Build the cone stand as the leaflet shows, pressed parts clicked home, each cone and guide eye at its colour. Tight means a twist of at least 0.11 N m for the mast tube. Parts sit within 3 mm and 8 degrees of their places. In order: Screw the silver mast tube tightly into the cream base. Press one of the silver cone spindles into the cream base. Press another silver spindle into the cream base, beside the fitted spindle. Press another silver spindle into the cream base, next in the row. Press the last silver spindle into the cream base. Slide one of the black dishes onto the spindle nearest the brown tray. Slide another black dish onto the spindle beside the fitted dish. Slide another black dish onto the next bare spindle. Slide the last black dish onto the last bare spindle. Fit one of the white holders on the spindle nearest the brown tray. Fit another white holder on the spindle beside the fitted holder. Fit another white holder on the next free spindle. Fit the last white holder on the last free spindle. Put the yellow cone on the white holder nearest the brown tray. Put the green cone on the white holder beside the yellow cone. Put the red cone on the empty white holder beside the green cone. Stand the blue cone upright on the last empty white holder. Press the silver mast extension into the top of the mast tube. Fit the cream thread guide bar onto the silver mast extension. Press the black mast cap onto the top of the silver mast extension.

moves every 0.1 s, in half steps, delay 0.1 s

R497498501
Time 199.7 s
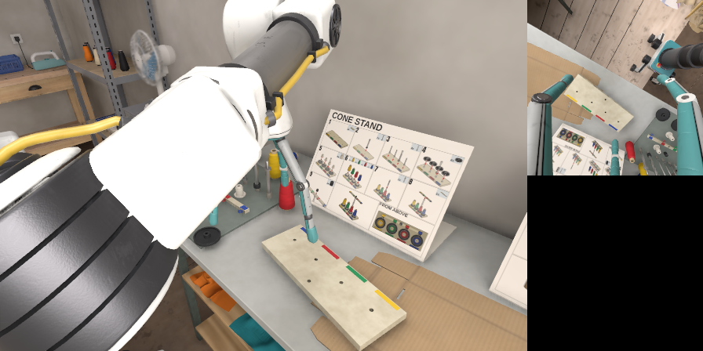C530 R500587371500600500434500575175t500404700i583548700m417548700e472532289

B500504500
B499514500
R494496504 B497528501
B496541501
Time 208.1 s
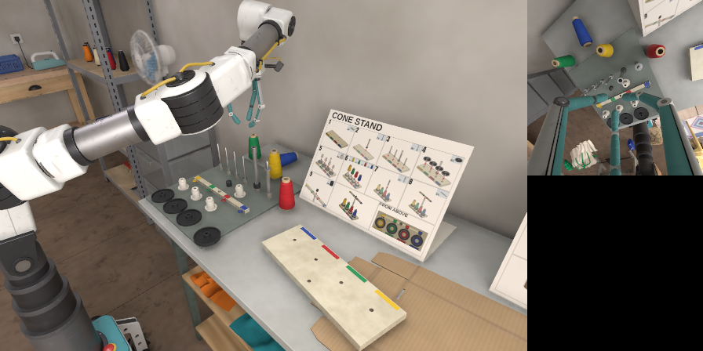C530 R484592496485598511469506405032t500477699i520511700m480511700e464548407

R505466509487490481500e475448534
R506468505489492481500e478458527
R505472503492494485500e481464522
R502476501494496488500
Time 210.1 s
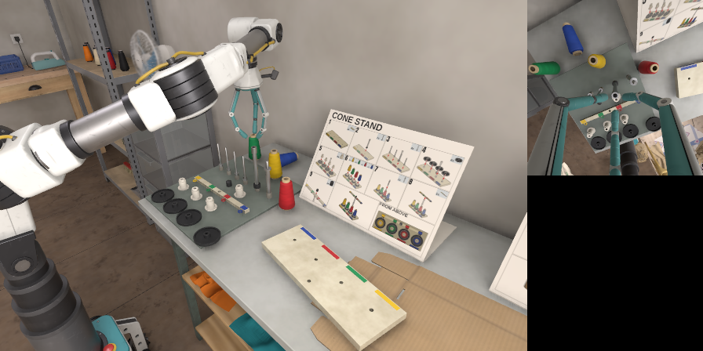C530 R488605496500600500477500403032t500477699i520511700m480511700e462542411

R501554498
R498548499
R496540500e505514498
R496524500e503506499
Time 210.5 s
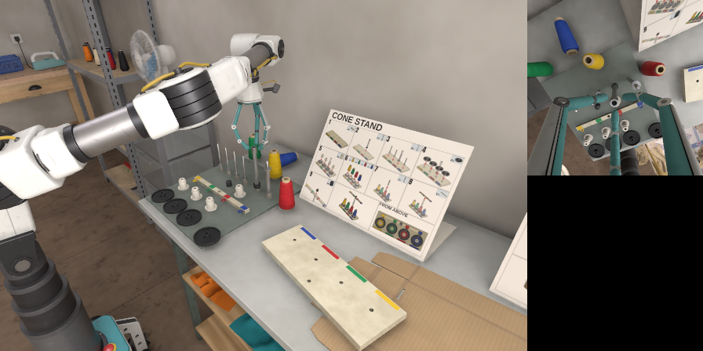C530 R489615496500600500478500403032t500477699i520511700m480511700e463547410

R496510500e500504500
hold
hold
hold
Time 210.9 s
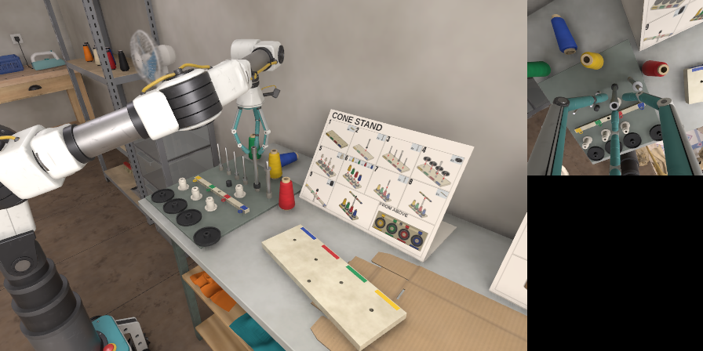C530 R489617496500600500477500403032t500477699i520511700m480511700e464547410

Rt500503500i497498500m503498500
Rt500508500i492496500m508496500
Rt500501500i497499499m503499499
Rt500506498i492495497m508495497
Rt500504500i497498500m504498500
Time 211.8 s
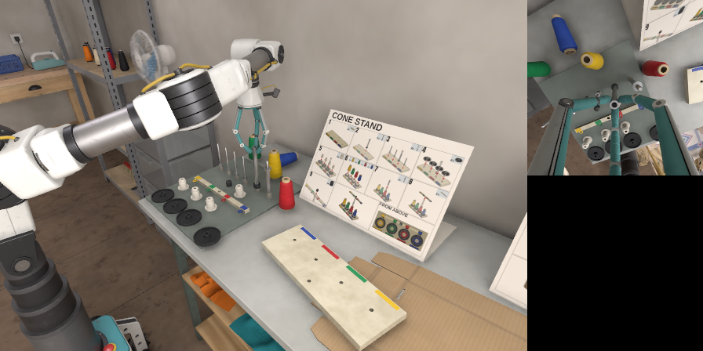C530 R489617496500600500477500403016t500484699i512507699m488507700e464547410

Rt500510496i487493494m513492494
R497494501m512493495
R497480501t500509497m511493495
R497460501i489493495
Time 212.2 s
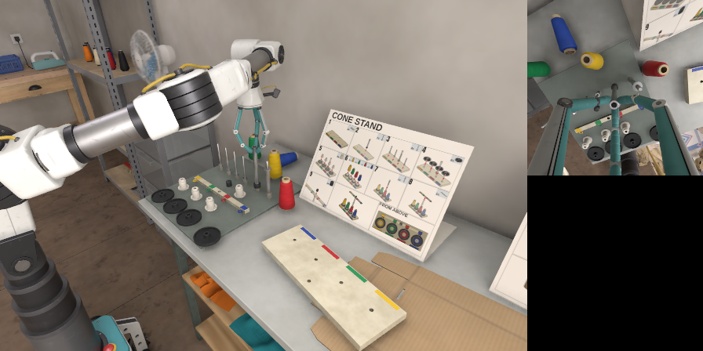C530 R489617496500600500477500403012t500486698i510506698m490506698e464548410

R496432498
R496406498
R499386493
R501374485498498499500
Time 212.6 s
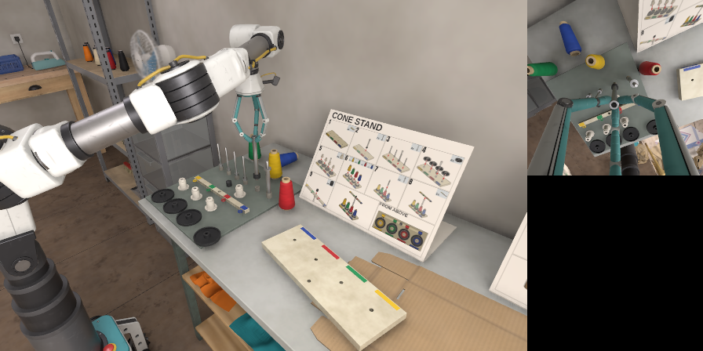C530 R489603496500600501477501403012t500486698i510506698m490506698e462542411

R502376472498486499500
R505382462498474499500
R511392450500462500500
R513402440500458500500m510492496
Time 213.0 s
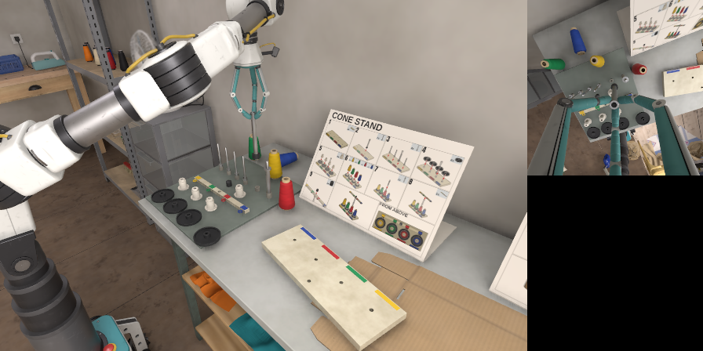C530 R490585491500600500487500401012t500486698i510506698m490506698e459536410

R517416428500456500500
R518434422498454499500
R521456415498454499500
R522478408498454499500
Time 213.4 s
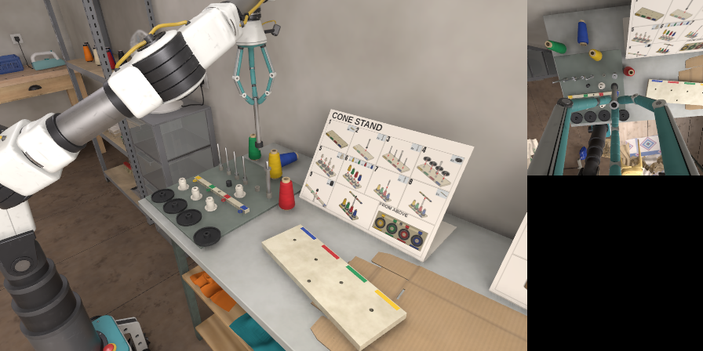C530 R494572479500600500513500401012t500486698i510506698m490506698e458531404

R525500401500454500500e509512416
R525518397500454500500
R527532393500454500500
R527536393497456501500
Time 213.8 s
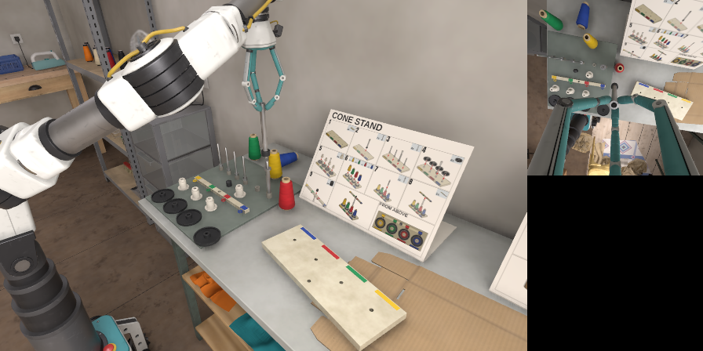C530 R499573460501600501543500410012t500486698i510506698m490506698e460533385

R527538393497456501500i490493496m510492495
R525538392497456501500
R525538392500454500500
R525538392500454500500
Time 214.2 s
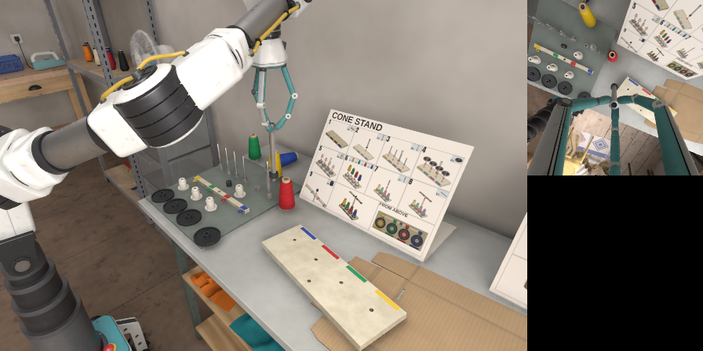C530 R504580443500600500563500422012t500486698i510506698m490506698e461538374

R525538392500454500500
R527538393500454500500e484538422
R528538391498454499500e482534427
R526538390498454499500
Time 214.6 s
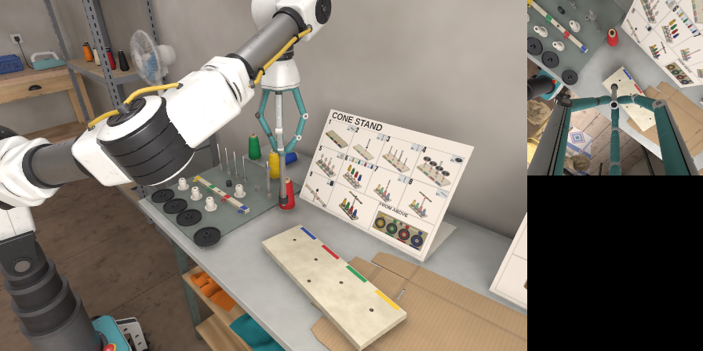C530 R509587425500600500582500442012t500486698i510506698m490506698e459545359

R525538392497454501500
R527538393499456502500
R526536395500456500500
R524536399500458500500
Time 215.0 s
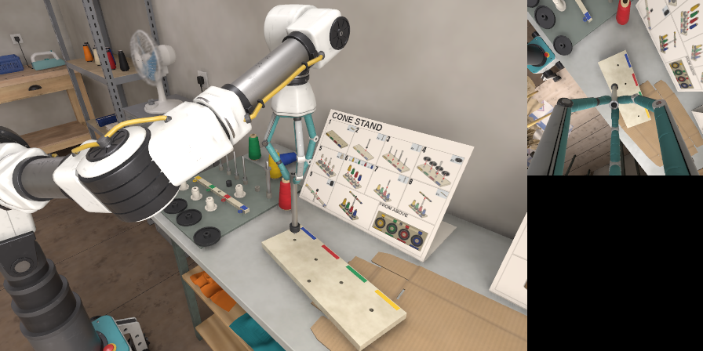C530 R515594406500600500594500466012t500486698i510506698m490506698e456551348

R520540416498464499500m509491496
R514546438498472499500
R507552463
R502550483
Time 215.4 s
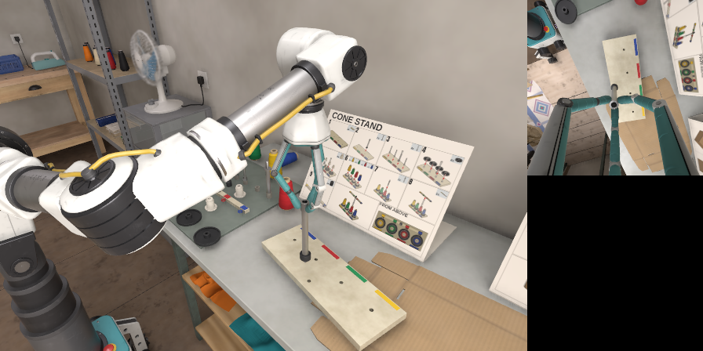C530 R519602392500600500599500486012t500485698i510506698m490505698e453557340

R498542495
R497530501
R496520500
R496512500
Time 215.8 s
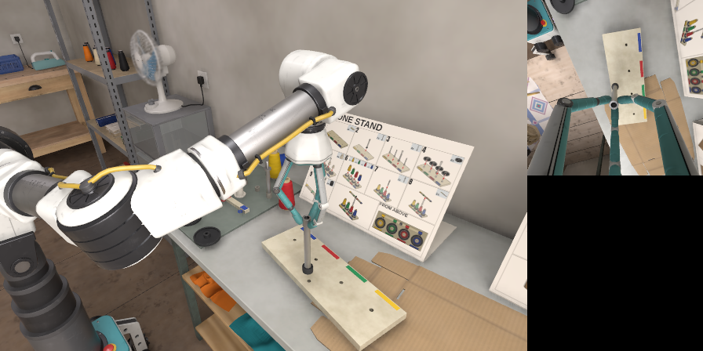C530 R519610391500600499599500487012t500485698i510506698m490505698e451561337

Ri491492496
hold
hold
hold
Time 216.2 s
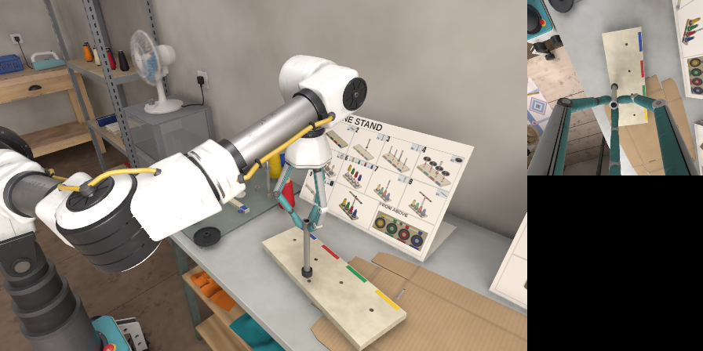C530 R519611391500600500599500487012t500485698i510505698m490505698e451561337

R500498500
R504500500
R504504502
R501506503
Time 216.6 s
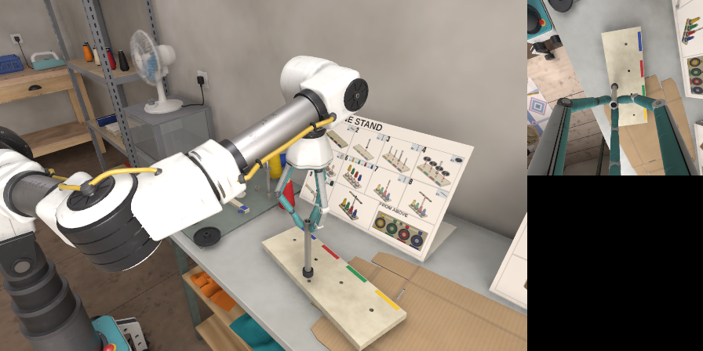C530 R520611391500600500599500487012t500485698i510505698m490505698e451561337

R497506501
R496506500
hold
hold
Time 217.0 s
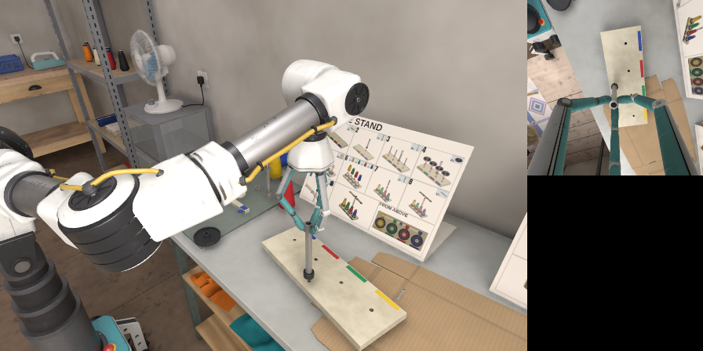C530 R520613391500600500599500487012t500485698i510505698m490505698e452562337

hold
hold
R498500499
R498504499
R498508499
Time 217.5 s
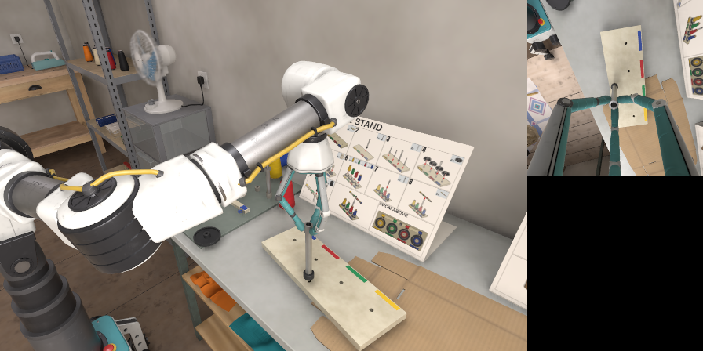C530 R520613391500600500599500487012t500485698i510505698m490505698e452562337

R496508500
R496504500
hold
hold
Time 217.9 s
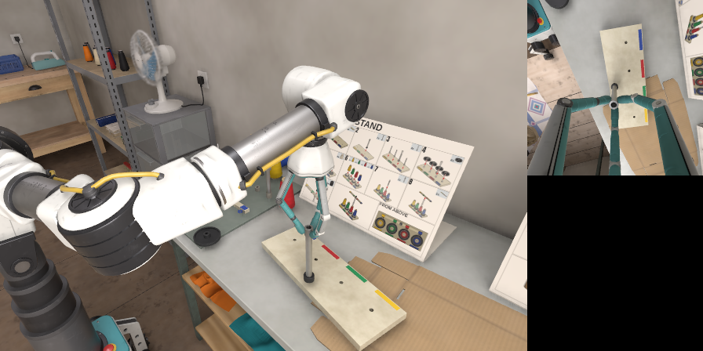C530 R520615391500600500599500487012t500485698i510505698m490505698e451562337

Rt500510497i490494496m510492496
hold
hold
R496498500500528500500
R496500500500560500500e497494501
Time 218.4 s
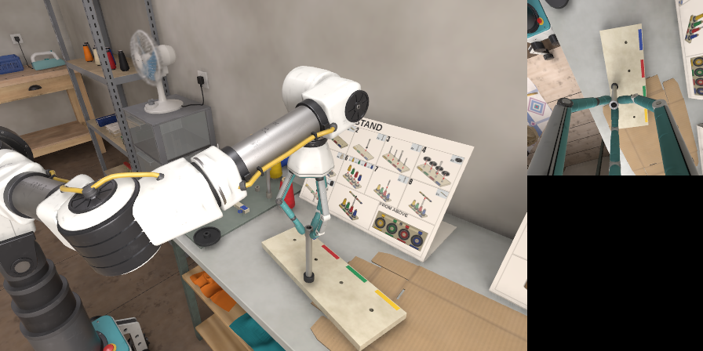C530 R520615391500600500599500484012t500485698i510506698m490505698e451562337

R494500499501594498500
R494498499501614498500
R494500499501626498500
R494498499500632500500m508490496
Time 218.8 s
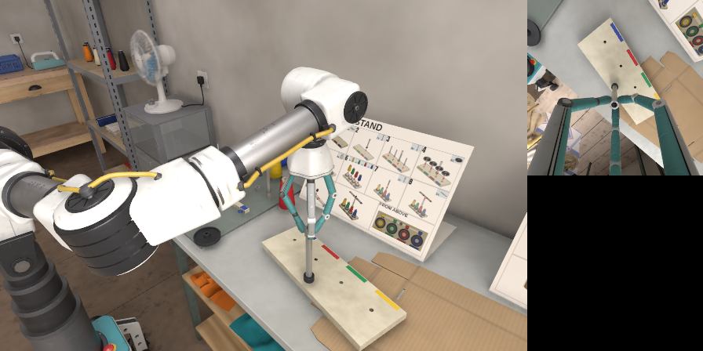C530 R520616390500600500578500437012t500486698i510505698m491506698e451562336

R493498501500634500500
R495498502500634500500
R494498504501634498500
R494498504501634498500e497496501
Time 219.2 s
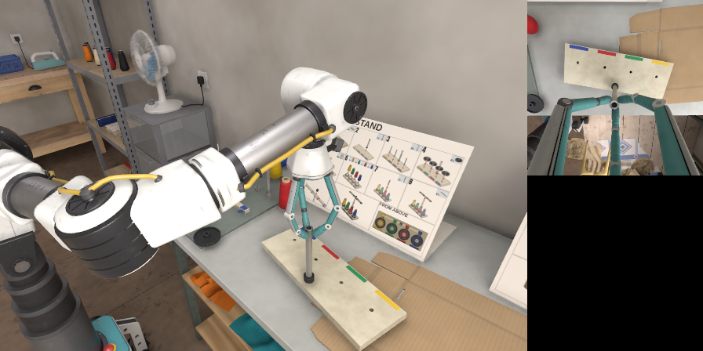C530 R520616390500600500500500400012t500486698i511505698m491506698e451563336

R494498504501634498500
R496498505500634500500
R495498506500634500500
R497498507500634500500
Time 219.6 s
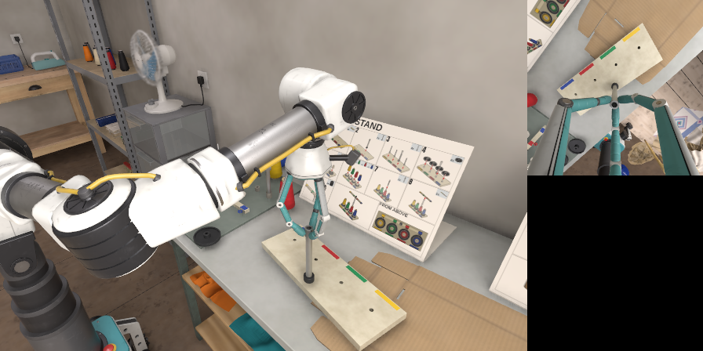C530 R519616390500600499436500423012t500486698i511505698m491506698e451562336

R497498505499634497500
R497498505499634497500i488494496m507489496
R497498505501634498500e502496505
R499498506501634498500
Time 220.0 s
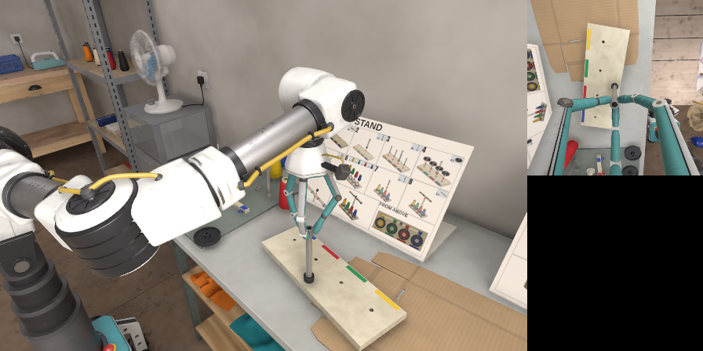C530 R519616391501600499400501502012t500486698i511505698m491506698e451562336

R500498504500634500500
R500498504500634500500
R501498503501634498500
R501498503501634498500
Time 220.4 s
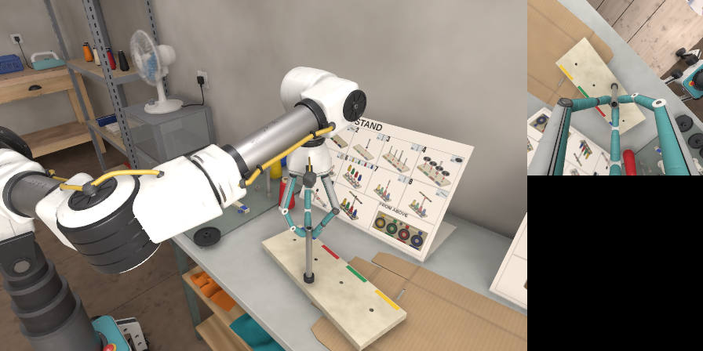C530 R519616391500600499425501566012t500486698i511505698m491506698e452562337

R501498503501634498500e500494504
R502498501501634498500
R502498501501634498500
R500498500501632498500m506490496
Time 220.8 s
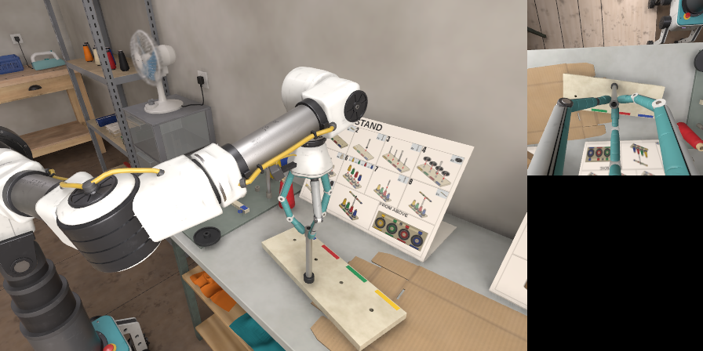C530 R520616391500600499494501600012t500485698i511505698m491505698e452561337

R500498500500620500500
R500498500500600500500
R498498499500564500500
R498498499501532498500
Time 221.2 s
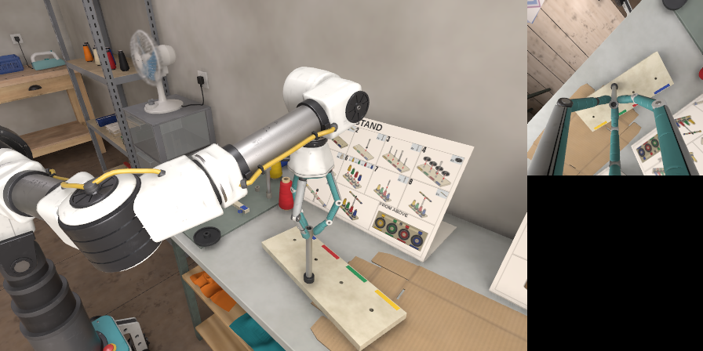C530 R520616391499600499561501579012t500485698i510505698m490505698e452562337

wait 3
Rt500508497i492497497m505493497
Rt500503499i497499499m502498499
Rt500499500i501500500m499500500
Rt500499500i501501500m499501500
Rt500498500i501501500m498501500
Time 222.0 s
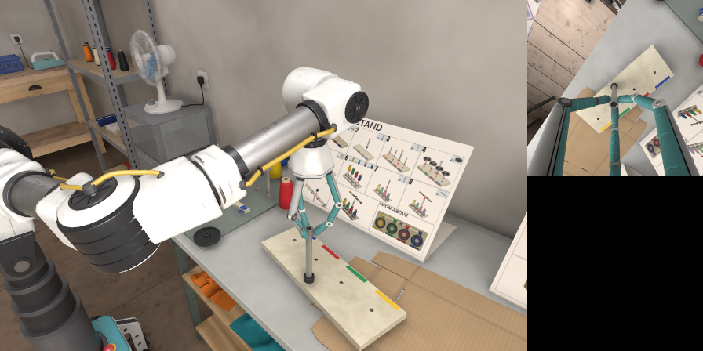C530 R520616391500600500565500576014t500483698i512506698m490506698e452562337

Ri501501500m498501500
R496498500500496500500t500499500
R495498502500472500500
R495498502500440500500i503502500m496502500
R495496502500408500500t500499501i504503501m496502501
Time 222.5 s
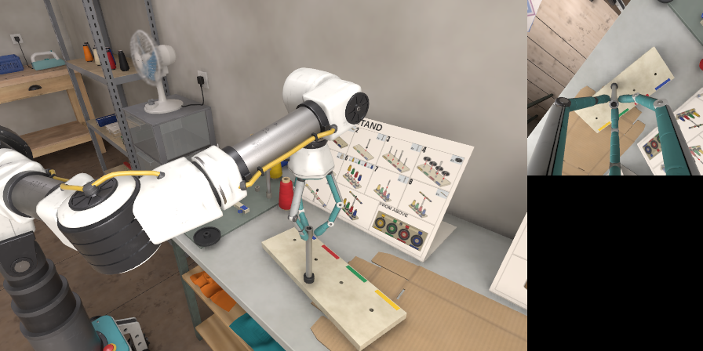C530 R520616391500600500558500582018t500482698i513507698m488507698e451562337

R495496502500384500500m496502501e502494505
R495496502499372502500
R495496502500366500500m499501500
R493496501500366500500
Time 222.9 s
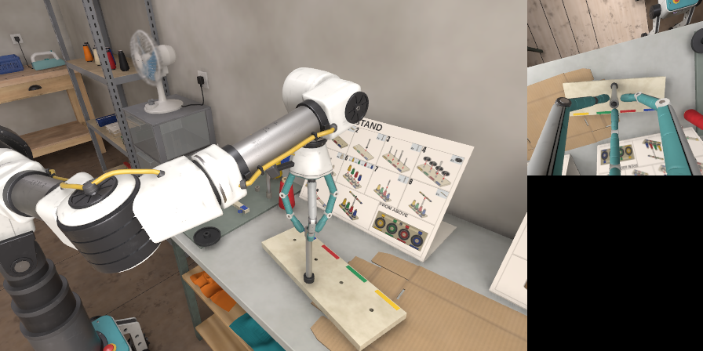C530 R520616391500600499494501600025t500481699i516509699m483509699e451562337

R493498501500364500500
R493498501500364500500
R495496502500364500500
R494496499500366500500e497496501
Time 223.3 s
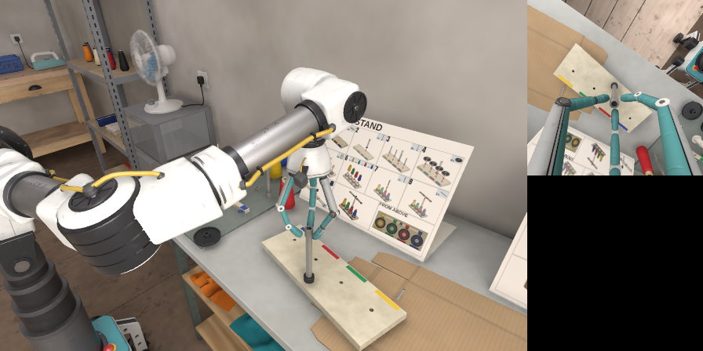C530 R519616392500600499424500565025t500481699i516509699m483510699e451562337

R495496497500366500500
R495496497500366500500
R494496499500364500500
R494498499500364500500
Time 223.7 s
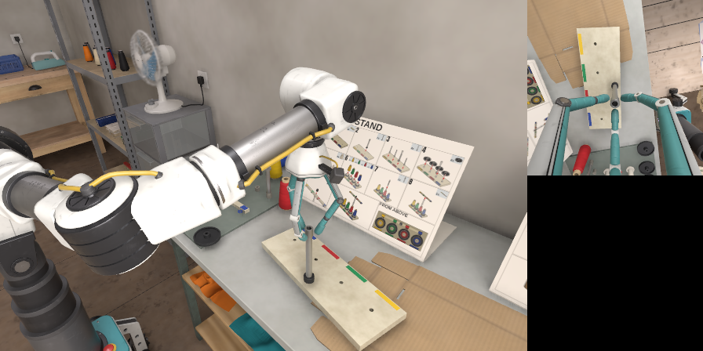C530 R519616391500600499400500491025t500481699i516509699m483510699e451562336

R496496498500364500500
R496496498500366500500
R497496496500366500500
R496496498500366500500e497496501
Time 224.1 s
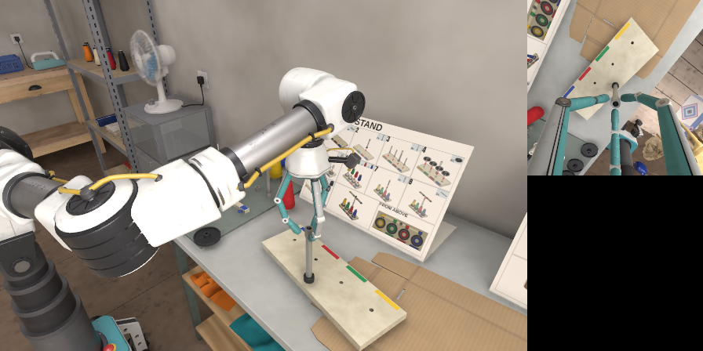C530 R519616391500600499437500422025t500481699i516509699m483510699e451563336

R496496498500364500500
R498496499500364500500
R498498499500364500500
R498498499500366500500
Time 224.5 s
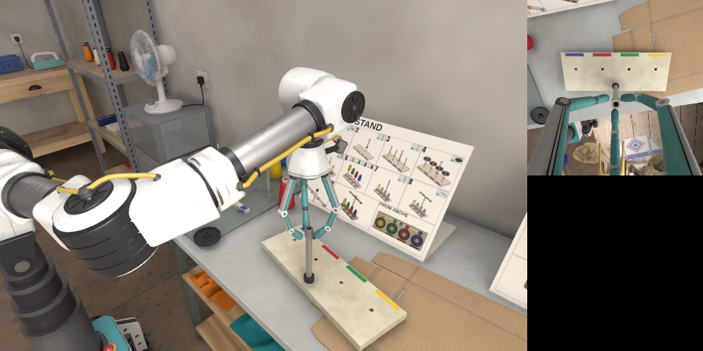C530 R519616391500600500513499401025t500481699i516509699m483510699e451562336

R498496499500366500500
R499496502500364500500
R499496502497364501500e503494508
R499496502497364501500
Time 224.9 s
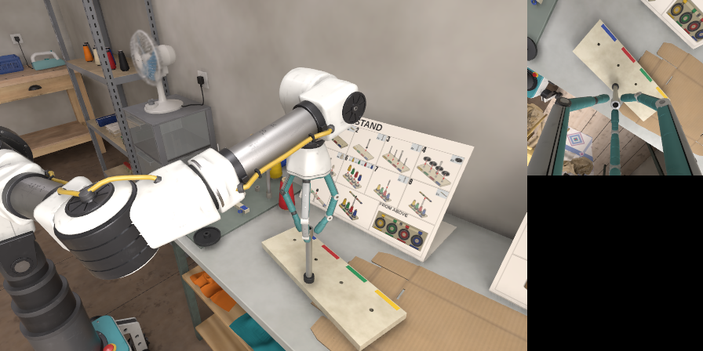C530 R519616391501600500580499440025t500481699i516509699m483510699e451563336

R499496502500368500500
R497496501500380500500
R497498501500400500500
R496496503500436500500
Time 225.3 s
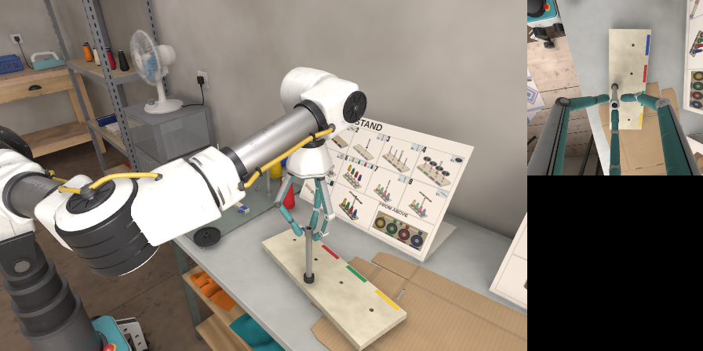C530 R520616391501600500598499518025t500481699i516509699m483510699e451562336

R496496503500468500500
hold
hold
hold
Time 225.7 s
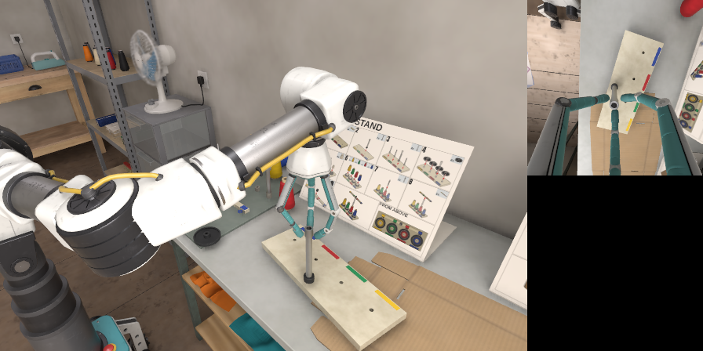C530 R520616391501600500595500532025t500481699i516509699m483510699e451563336

Rt500502500i498499500m502499500
Rt500504500i496498500m503498500
Rt500504500m503498500
Rt500504500i496498500m503498500
Rt500504500i497498500m503498500
Rt500499500m503498500
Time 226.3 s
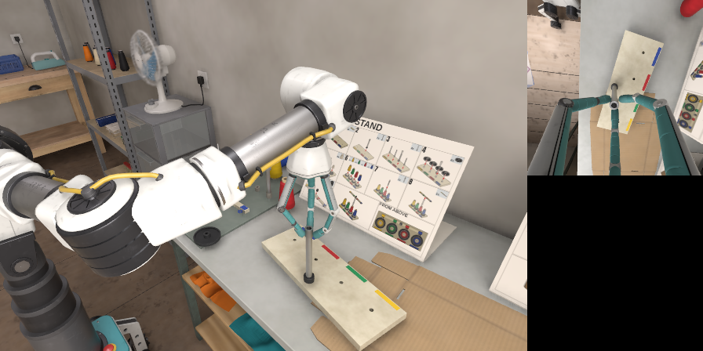C530 R520616391501600500595500532017t500485699i512507699m486508699e451563336

Rt500503499i496498499m504498499
Rt500508497i490494496m510495496
R496498500500504500500t500509497
R496498500500528500500
R496498500500560500500m509495496
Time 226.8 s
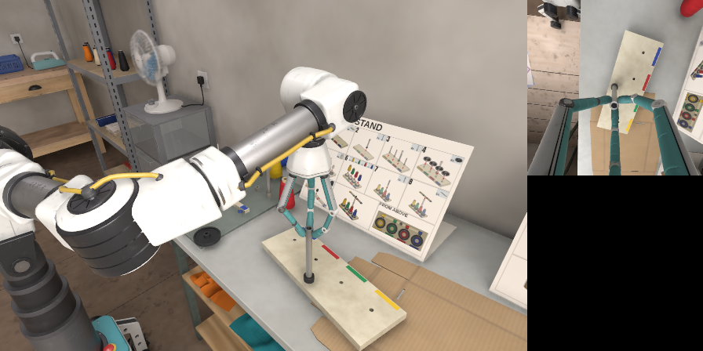C530 R520616391501600500595500531012t500486699i510505699m488507699e451563336

R497496501500592500500m509494496e500494504
R497496501500616500500t500508498i489496496m508492497
R497496501501628498500
R496496500501634498500m509491496
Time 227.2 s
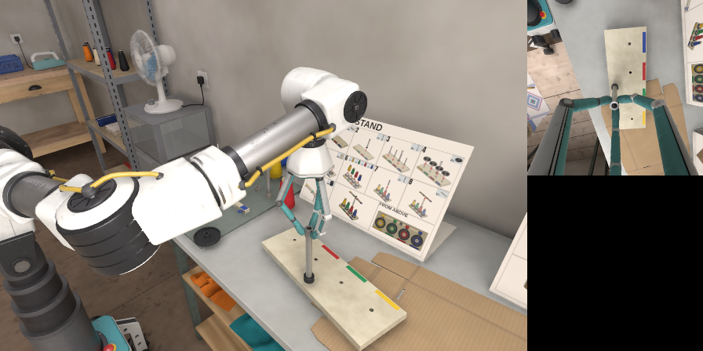C530 R520616391500600499599500486012t500487699i510505699m489507699e451562336

R496498500501634498500t500508497i489495495m510491495
R496498500500636500500i488495495m511491495
R496496500500636500500e500496504
R496496500500636500500i487495495m511490495
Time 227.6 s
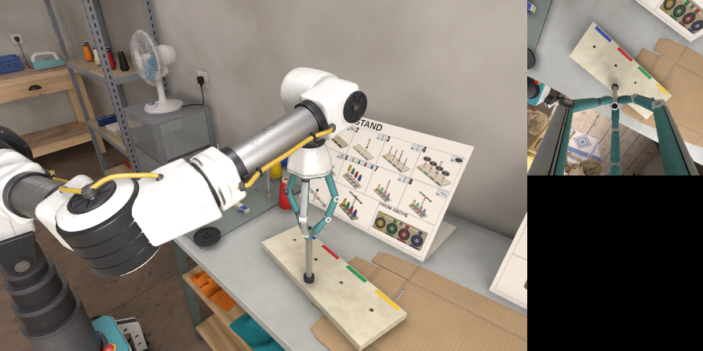C530 R520616391500600499559499419012t500488698i510505699m489507699e451563336

R495496502501634498500t500509497i485494494m512489494
R495496502499634497500
R495496502499634497500
R496496503500636500500
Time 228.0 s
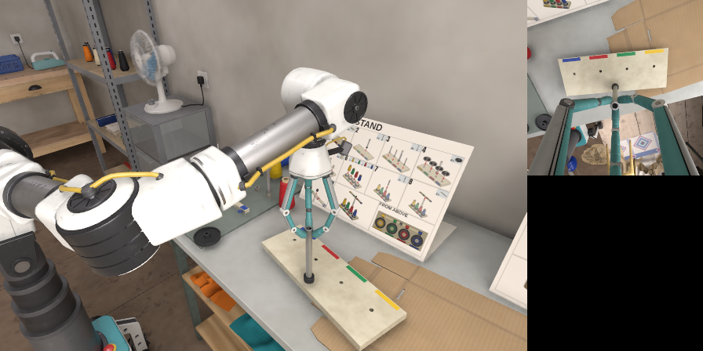C530 R520616391500600499483499401012t500488698i510505699m489507698e451562336

R496496503500636500500e500496504
R496496503501636498500
R496496505501634498500
R496496505501634498500
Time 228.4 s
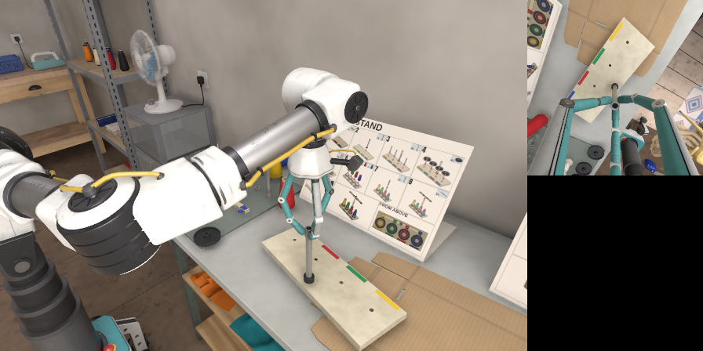C530 R520616391500600499417499444012t500488698i510505699m489507698e451562337

R496496503501634498500i484495494m511488495
R496496503500636500500
R498496504500636500500e500496504
R498496504501636498500
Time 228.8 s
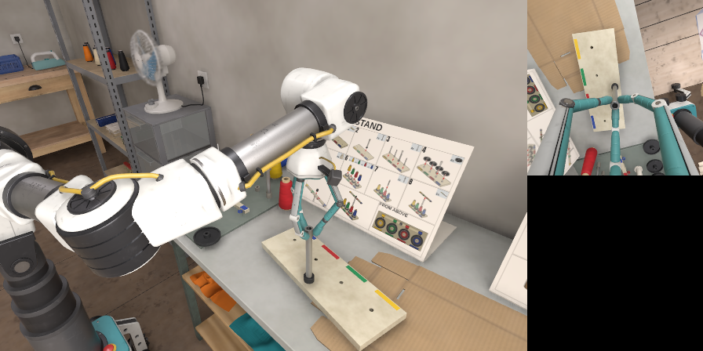C530 R520616390500600499402500520012t500488698i510506699m489507698e451562336

R498496504501634498500
R498496504501634498500
R498496504501636498500
R498496504501636498500
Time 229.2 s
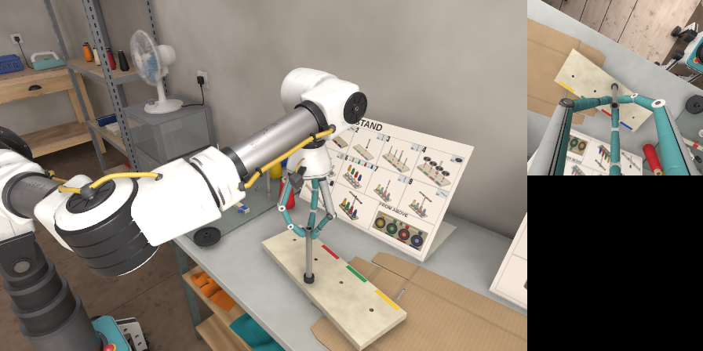C530 R519616391500600500446500584012t500487698i510506699m489507698e451562336

R499496502501636498500e499498502
R499496502500632500500
R499496502500620500500
R499496502500600500500
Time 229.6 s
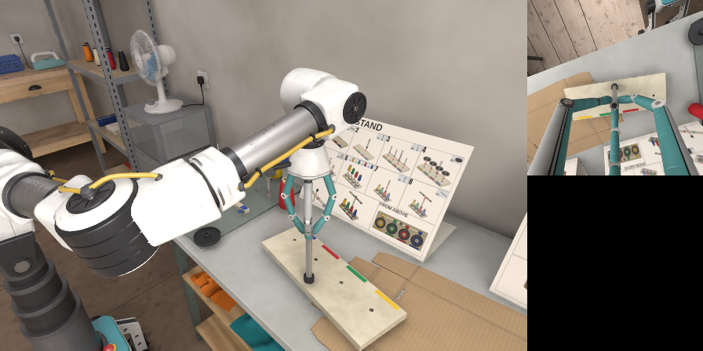C530 R519616391500600500523500597012t500487698i510505698m489506698e451562336

R498496499501564498500i485497495
R498496499501532498500
hold
hold
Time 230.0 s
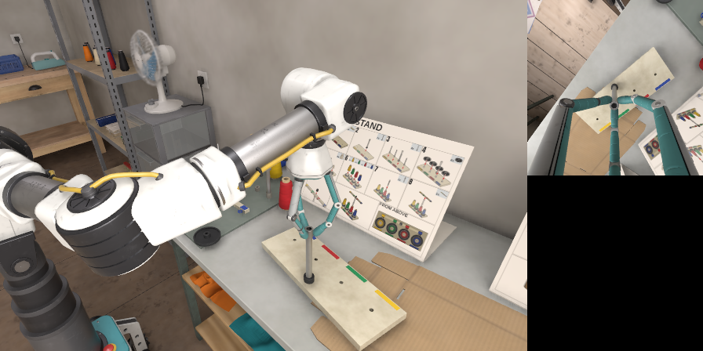C530 R519616391500600500563500577012t500487698i509506698m488506699e451562336

hold
Rt500507498i489496496m510493496
Rt500502499i496499499m503498499
Rt500499500i501500500m499500500
Rt500499500i501501500m499500500
Rt500499500i501501500m498501500
Rt500498500i501502500m498501500
Rt500497500i502502500m497502500
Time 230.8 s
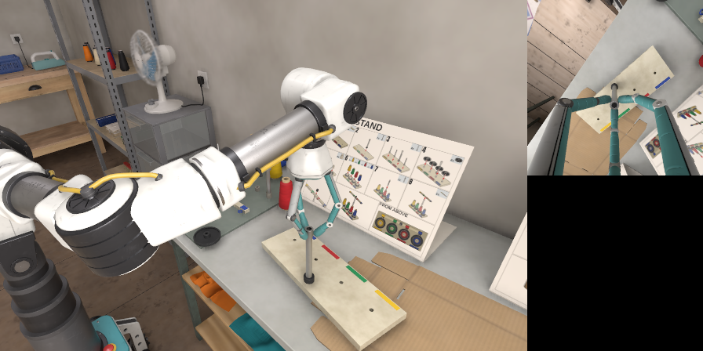C530 R520616391500600500564500577017t500484699i512507699m486507699e451562336

Rm498501500
Rt500499500i503502500m499501500
Rt500499500i503501500m499501500
R497496501500496500500i503501500
